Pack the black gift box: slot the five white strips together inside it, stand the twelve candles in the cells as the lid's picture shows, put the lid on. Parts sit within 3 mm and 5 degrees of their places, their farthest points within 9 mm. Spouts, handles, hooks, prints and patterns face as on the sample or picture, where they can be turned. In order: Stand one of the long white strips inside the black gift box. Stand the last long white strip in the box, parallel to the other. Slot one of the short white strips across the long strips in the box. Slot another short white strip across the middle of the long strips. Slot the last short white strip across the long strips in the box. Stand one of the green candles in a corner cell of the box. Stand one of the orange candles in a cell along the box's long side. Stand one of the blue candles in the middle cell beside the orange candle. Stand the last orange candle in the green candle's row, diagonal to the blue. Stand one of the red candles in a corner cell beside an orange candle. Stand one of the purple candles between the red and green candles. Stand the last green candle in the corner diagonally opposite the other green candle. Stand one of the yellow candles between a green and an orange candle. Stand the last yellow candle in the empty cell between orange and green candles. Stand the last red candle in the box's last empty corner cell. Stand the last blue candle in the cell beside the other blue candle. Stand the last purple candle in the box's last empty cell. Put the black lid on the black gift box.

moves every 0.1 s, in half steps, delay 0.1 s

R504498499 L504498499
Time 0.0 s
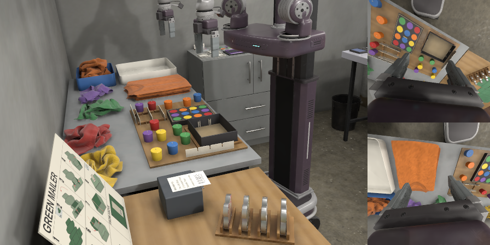C524 R469582718500600500552500414094e517477701 L515581587501600500552500415094e565478598

B502504495
B508515481
B515529463
B521541448
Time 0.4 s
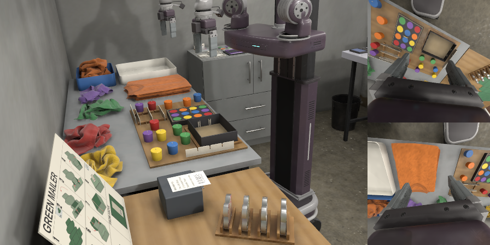C524 R472583720500600500548500412094e518477699 L512580586501600500549499413094e564478596

B524547442
B525547441
B524543445
B518533457
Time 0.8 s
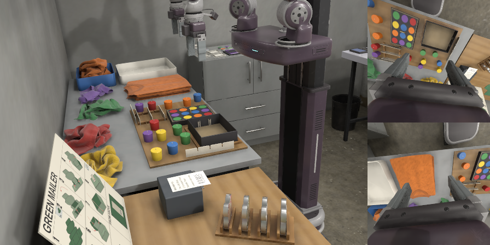C524 R486582714500600501532501405094e528477689 L503581576501600501533500406094e556478580

B511520473
hold
hold
hold
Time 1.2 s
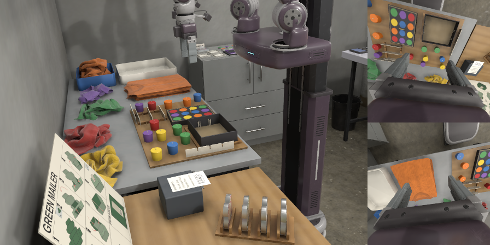C524 R490582713500600501526501403094e531477684 L497581574501600500527500404094e549478572

hold
hold
hold
hold
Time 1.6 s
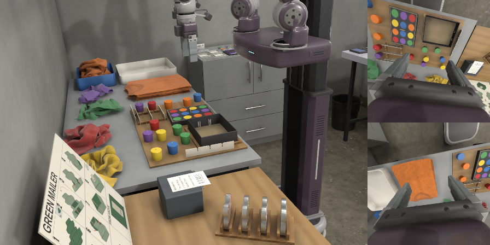C524 R490582714500600500526500403094e531477684 L498581575501600500527500404094e549478572

hold
hold
hold
L508516482500500500460
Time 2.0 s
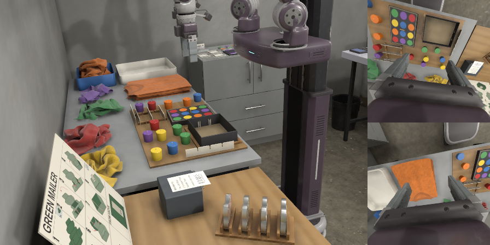C524 R490583714500600500526500403094e531477684 L498581575501600500527500404094e549478572

L514536463500500500460
L521554446500500500460
L526564436500502500466
L529568432
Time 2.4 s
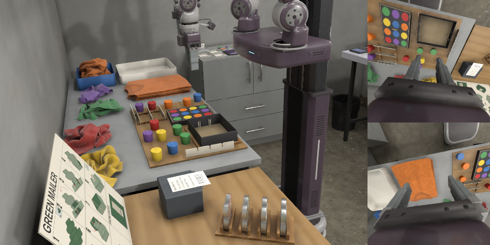C524 R490582714500600500526500403094e531477684 L501590567502600500527500404025e547480569

L528570430
L530572430499502503500
L530572430
L528570430
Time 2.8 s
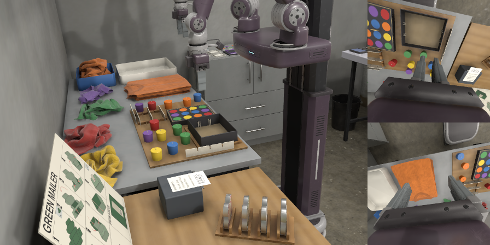C524 R490583714500600500526500403094e531477684 L507606552501600501525501403020e540486560

L526574431
L526578436498502501500
L522582443
L519588457
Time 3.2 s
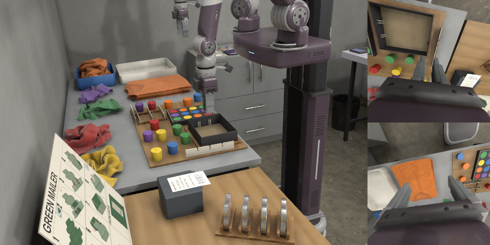C524 R490582714500600500526500403094e531477684 L512623538501600501525501403020e533497548

L515590469498502501500
L510576480
L506556487
L504528492
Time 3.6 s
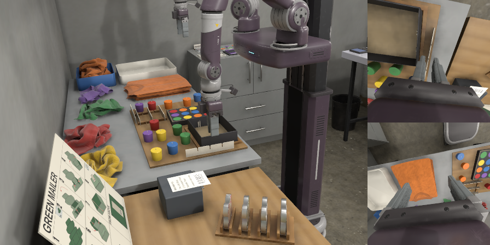C524 R490582714500600500526500403094e531477684 L515640532502600501524500403020e527513539

hold
hold
hold
hold
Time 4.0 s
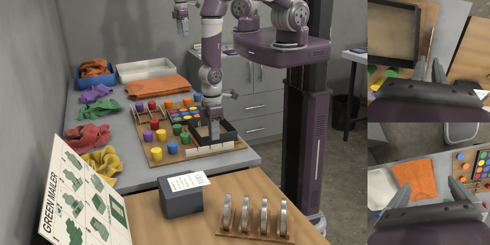C524 R490582714500600500526500403094e531477684 L515643532501600500524500403020e526517538

hold
L502500499
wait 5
L502498499
hold
hold
L500512500
L498528501503498501500
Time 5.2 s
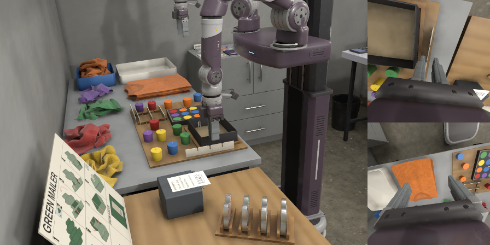C524 R490582714500600500526500403094e531477684 L515643531501600500524500403020e526517538

L499538503
L500538500
L502530499
L503520501
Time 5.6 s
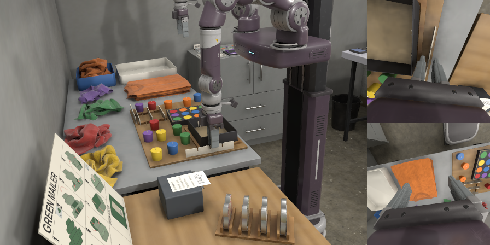C524 R490582714500600500526500403094e531477684 L514651532501600501524501403020e524524537

L503510501
L502502499
hold
hold
L502498499500500500480
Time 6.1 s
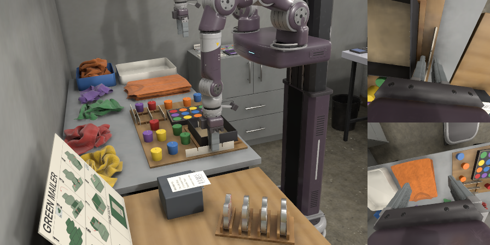C524 R490582714500600500526500403094e531477684 L514653532501600501524501403020e524527536

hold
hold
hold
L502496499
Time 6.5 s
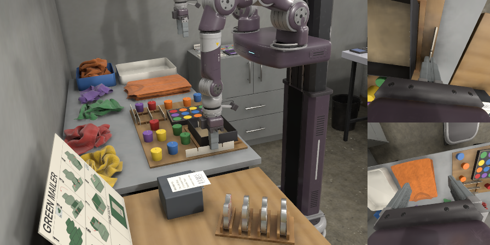C524 R490582714500600500526500403094e531477684 L514653532501600501524501403001e524527536

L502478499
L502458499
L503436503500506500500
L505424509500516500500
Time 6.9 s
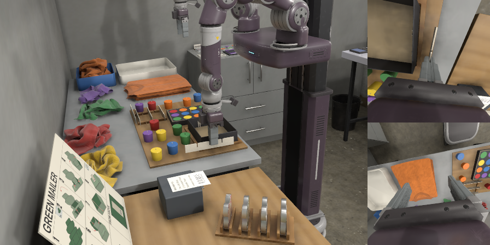C524 R490582714500600500526500403094e531477684 L514647532501600501524501403002e525522537

L509434524498538501500
L510456541498560501500
L510476547500568500500
L510488547500568500500
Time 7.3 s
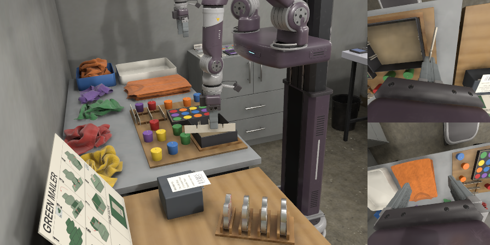C524 R490582714500600500526500403094e531477684 L516635538500600500491500400001e528510543

L512496545500570500500
Re498500501 L511498543501570502500e508498535
Re500498500 L514500544500568500500e515502537
Re498500501 L512500545500568500500e518502538
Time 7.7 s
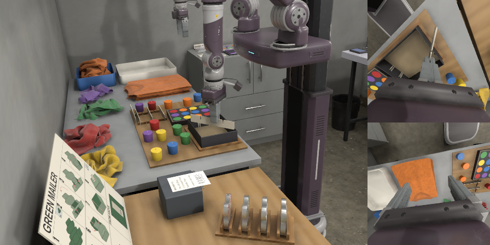C524 R490582714500600500526500403094e531477684 L517634548499600500442499419001e529508551

Re498500501 L512500547501570502500e522504539
Re498500501 L513502548503566501500e531508540
L512506551507558502500
L510508547512548504500
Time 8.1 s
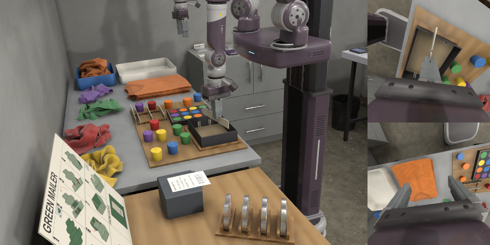C524 R490582714500600500526500403094e531477684 L520635558499600501410499457001e533509559

L508504527510528503500
L503500509
hold
L501500497
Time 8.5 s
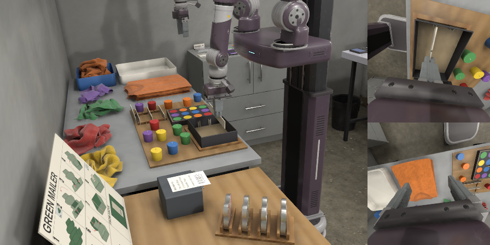C524 R490582714500600500526500403094e531477684 L521636564498600506404500474001e541512563

hold
hold
hold
hold
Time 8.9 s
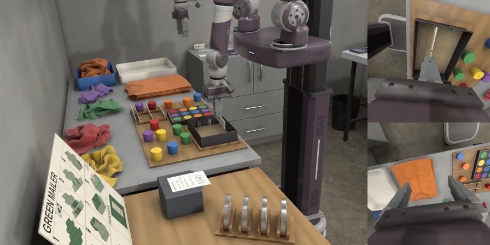C524 R490582714500600500526500403094e531477684 L521636563498600506404500473001e541512563

hold
L501508497
L501518497499500498500
L501518497
L501512497
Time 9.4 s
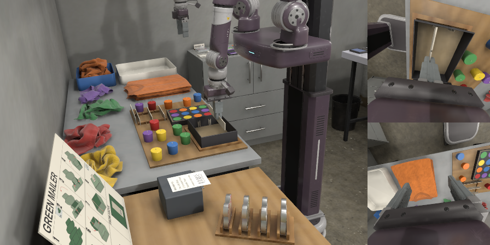C524 R490582714500600500526500403094e531477684 L521638563499600506404501473001e540514563

L503508497
L503506497498500501500
L503506497495498498500
L502508499493500498500
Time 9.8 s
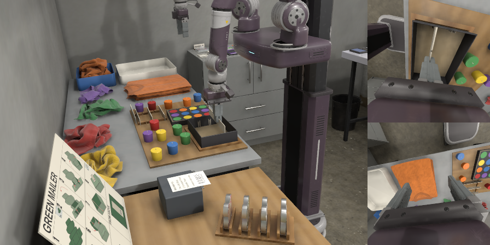C524 R490582714500600500526500403094e531477684 L521641563499600505404501473001e539516562

L501512502493500498500
L501514502496500499500
L503516501
L504518501
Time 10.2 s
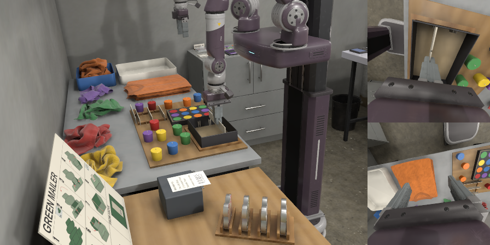C524 R490583714500600500526500403094e531477684 L521643563501600501404501473001e531517564

L504522499
L502528499
L502526499
L502522499
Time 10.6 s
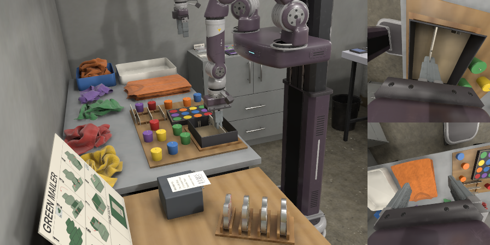C524 R490582714500600500526500403094e531477684 L521649563501600501404501473001e531522564

L502516499
L502510499
L502504499
L502504499500500500500
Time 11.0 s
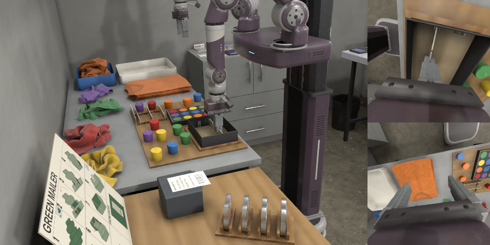C524 R490582714500600500526500403094e531477684 L521652563501600500404501473001e530526564

hold
hold
L502504499500500500515
hold
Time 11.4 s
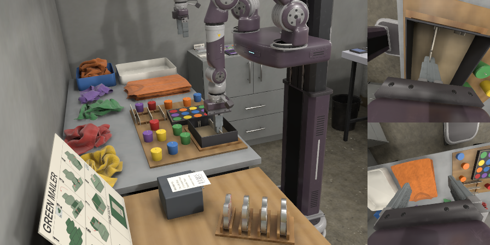C524 R490582714500600500526500403094e531477684 L521652563501600500404501473001e530526564

hold
hold
hold
hold
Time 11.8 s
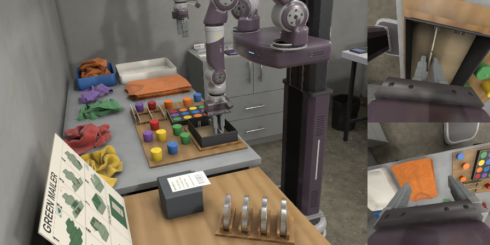C524 R490583714500600500526500403094e531477684 L521653563501600500404501473016e530526564

hold
R486508479500494500460 L503478497
R469520460500486500460 L503456497
R452530443501478502460 L504438488500494500500
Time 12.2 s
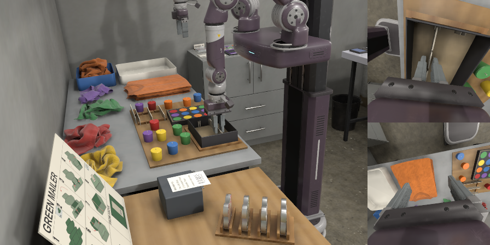C524 R488583712500600500528500404083e530478684 L521651563501600500404501473016e530524564

R441538430501472502461 L509432471500484500500
R436540421501464502500 L520440442500472500500
R436540421499460503500 L529456415500464500500
R436540421499456504500 L533472403500456500500
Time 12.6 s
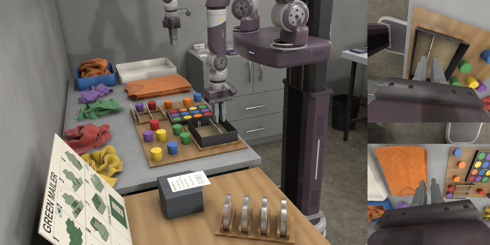C524 R476591699500600501547501412016e519482679 L523638557500600500408500462016e533511559

R436540421499454504500e469520484 L536482400499448498500e509482412
R435540424499452504500e472520482 L538486399499444498500e504484405
R432542422501450502500e472524480 L538488399500440500500e511486405
R432542422501448502500 L536488400500438500500
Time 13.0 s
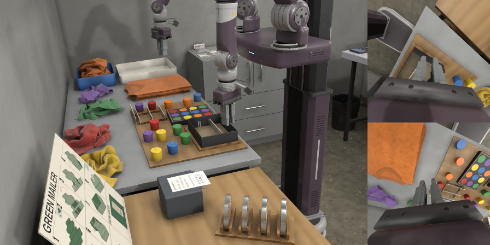C524 R462601682498600500574502432016e508491672 L529632536501600501428501431016e538506541

R434544422501448502500 L538488399497436499500
R434542422499448504500 L539490401497436499500
R433542424499448504500 L540490403497434499500
R435540425499450504500 L540488405499436498500
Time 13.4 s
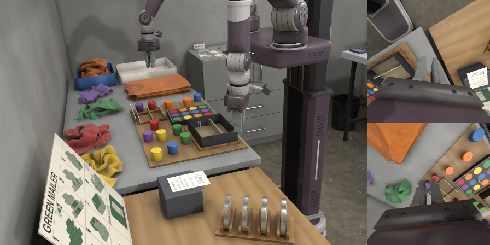C524 R447610665497600500594503466016e497503663 L536629514500600501467501406016e544503522

R435544425499452504500 L540484403499440498500
R438550429499456504500 L536482400497444499500
R443562435501458504500 L534484399497446499500
R455578450501462504500 L535484401499452498500
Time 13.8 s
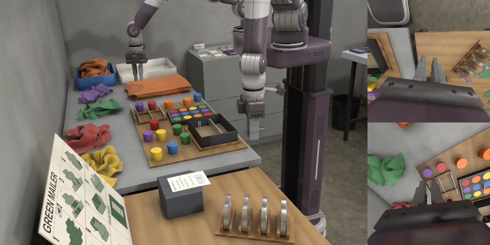C524 R432620649496600500600504500016e488519654 L543626493500600501512501401016e555503513

R469590466499468504500 L534484405499458498500
R483582481499476503500 L527484422497468499500
R488562491499484503500 L521488446497480499500
R495532498 L511492473497490499500
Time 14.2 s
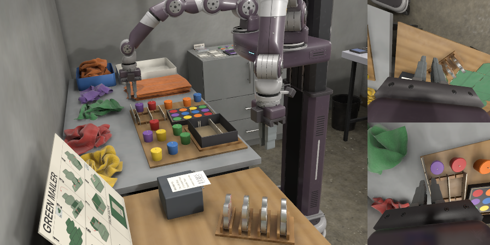C524 R425638640495600500597504524016e484540649 L549624473500600501542501409016e563506506

R498510501
L503498501
hold
hold
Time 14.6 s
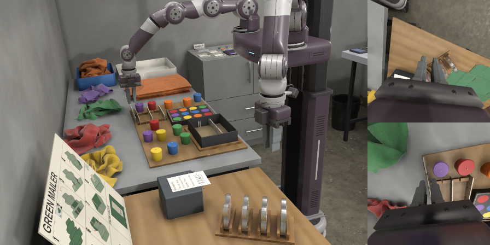C524 R424642639494600499596506527016e484546649 L551623469501600500546500411016e564507505

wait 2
R503498503
hold
L499496504
hold
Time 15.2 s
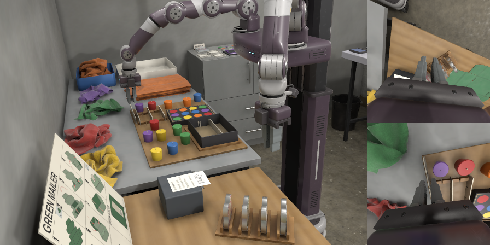C524 R424642639494600499596506527016e484545649 L551623469501600500545500411016e564507505

hold
L501498504
hold
R501498502500500500494
R495500504
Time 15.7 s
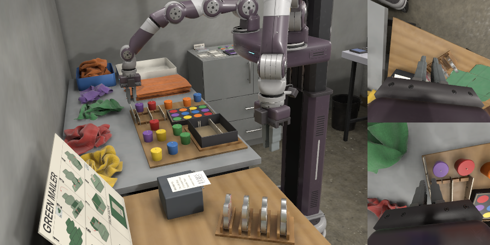C524 R424642639494600499596506527016e484545649 L550623470501600500545500411016e564507505

R491502505500502500500
R494510506
R498520505
R501532502
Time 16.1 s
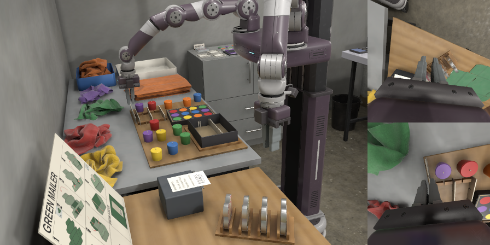C524 R422644640495600500596505526009e484549649 L550623470501600500545500411016e564507505

R503538501
R503534501
R501524502
R501512502
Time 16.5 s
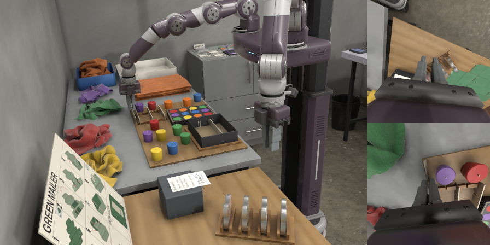C524 R422652640495600500596505526009e484558649 L550623470501600500545500411016e564507505

hold
hold
R503498503
hold
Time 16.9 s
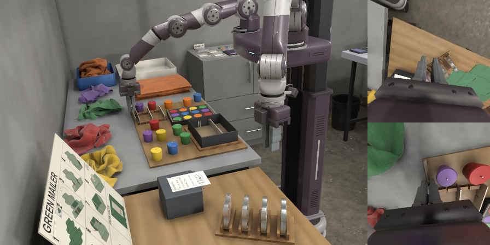C524 R422653640494600499596505526009e485560649 L550623470501600500545500411016e564507505

R503498503500500500491
hold
hold
hold
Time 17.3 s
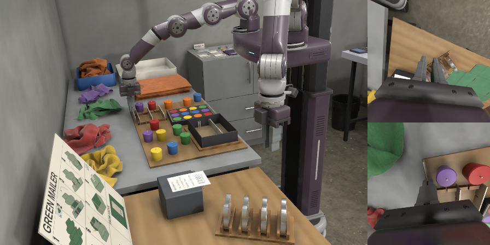C524 R422653640495600500596505526002e484560649 L550623470501600500545500411016e564507505

R503496501
R503478501
R503458501
R503444501
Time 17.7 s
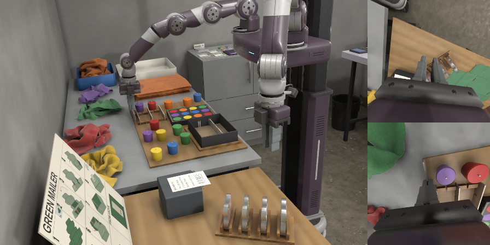C524 R422650640494600500596506526002e484557649 L550623470501600500545500411016e564507505

R506438500
R522438486
R544444469
R564462452499500498500
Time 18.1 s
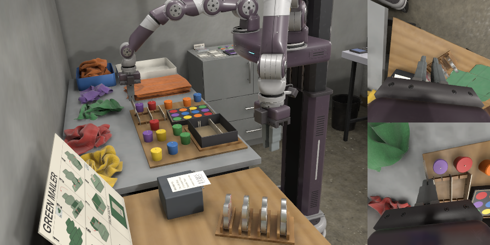C524 R425637637494600499596506526002e484542648 L550623470501600500545500411016e564507505

R578484440
R585494434499500496500
R585498434
R583500436
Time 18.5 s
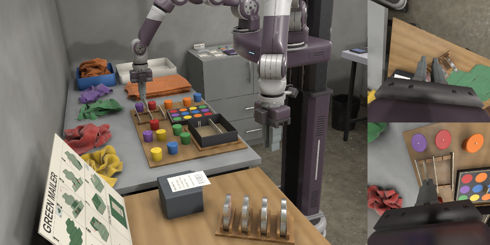C524 R442634624495600499596505526002e489526640 L550623469501600500545500411016e564507505

R585500436499500496500
R587500433
R587500433
R585500436
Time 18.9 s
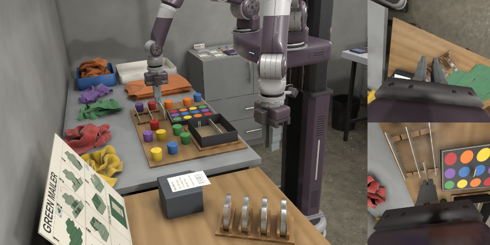C524 R460634609496600499596504526002e496520629 L550623470501600500545500411016e563507506

R585500434
R585500434
R585500434499500496500
R587500435
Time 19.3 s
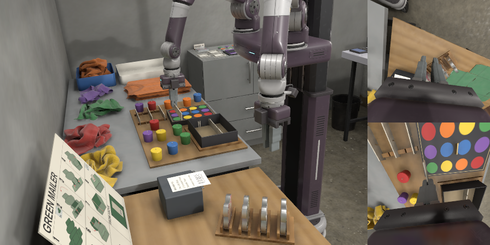C524 R478634595496600499596504526002e506516618 L550623469501600500545500411016e563507506

R587500433497498499500
R584504432
R582506437497500497500
R568510448496500495500
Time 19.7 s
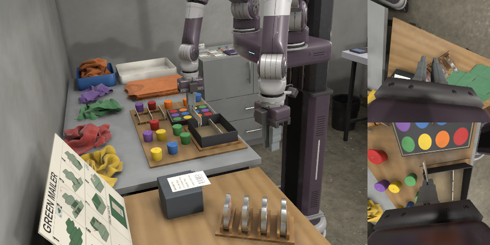C524 R496635580497600498596503527002e517515607 L550623469501600500545500411016e563507506

R549512464493500492500
R525508481
hold
hold
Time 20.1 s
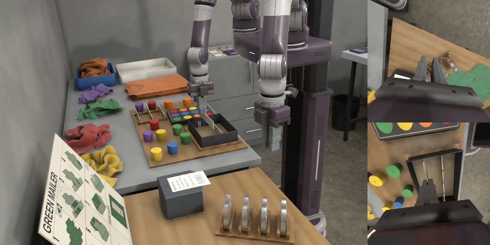C524 R505637573501600495596500527002e522517602 L550623469501600500545500411016e563507506

hold
R503498501
hold
hold
hold
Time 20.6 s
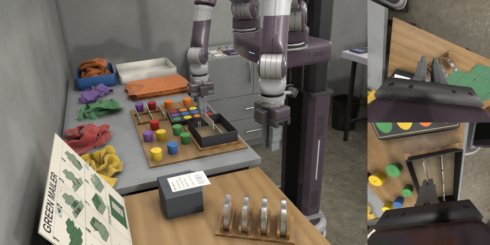C524 R505637573501600495596500527002e522517602 L550623469501600500545500411016e563507506

hold
hold
hold
R501496504
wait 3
R501496502
R499494503
R499504503
